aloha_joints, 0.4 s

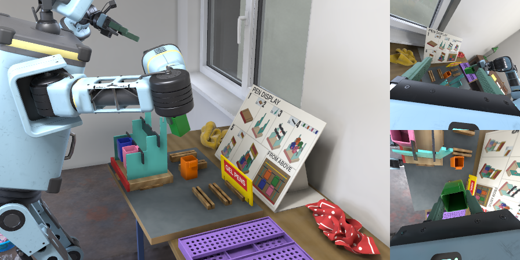R joints 117 46 -90 129 -98 85 -25, 419 -157 308, 31 7 -95, 90 30 31, 48. L joints 40 69 17 138 -82 60 33, 391 250 505, 65 -69 -31, -57 -72 40, 110. Torso joints 474. Base. Camera -66 -1401 804, 38 85 -38, 92 -40 1
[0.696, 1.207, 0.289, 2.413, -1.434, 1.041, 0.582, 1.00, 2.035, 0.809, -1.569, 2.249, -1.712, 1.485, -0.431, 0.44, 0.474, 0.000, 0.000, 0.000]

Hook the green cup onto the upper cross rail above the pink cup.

[0.693, 1.205, 0.288, 2.413, -1.435, 1.041, 0.580, 1.00, 2.106, 0.646, -1.470, 2.220, -1.576, 1.538, 0.333, 0.38, 0.474, 0.000, 0.000, 0.000]
